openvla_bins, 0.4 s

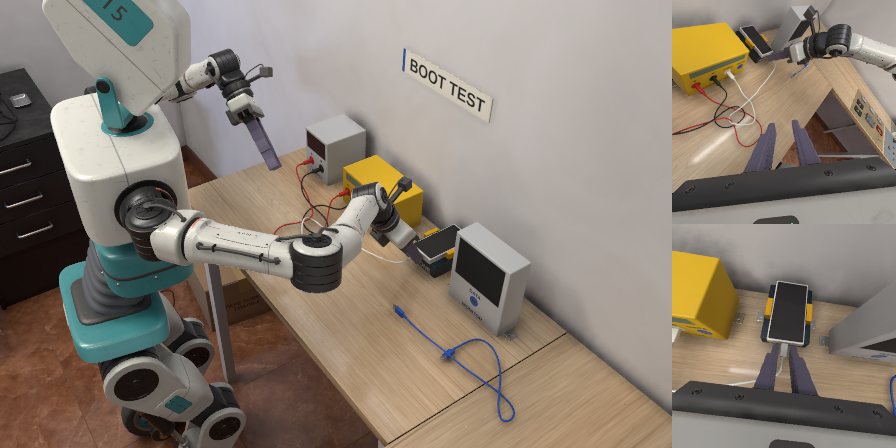R 181 71 1571, 44 47 77, 56 53 -64, 20. L -145 -140 1564, 45 89 2, -9 7 -99, 30. Base. Camera 1109, 0 -77 -63

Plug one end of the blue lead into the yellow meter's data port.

125 125 123 128 128 128 60 133 133 128 129 125 125 60 128 128 128
